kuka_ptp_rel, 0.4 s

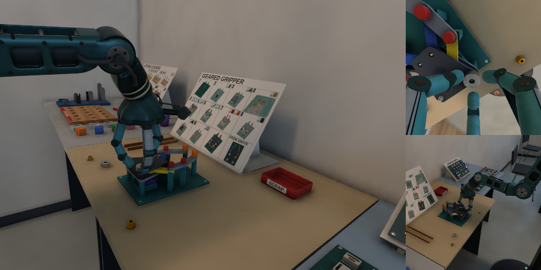R joints 15 9 85 19 -60 150, 486 -76 89, -2 0 -100, -98 -19 2, 32, tips 0 -25 152, 21 12 152, -21 12 152. Torso joints 833. Base. Camera 203 -489 318, 73 61 -31, 66 -75 7

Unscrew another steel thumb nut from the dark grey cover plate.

PTP_REL {A1 -1.84, A2 -0.71, A3 -0.48, A4 -7.86, A5 3.88, A6 12.57}
GRIP(31.8)
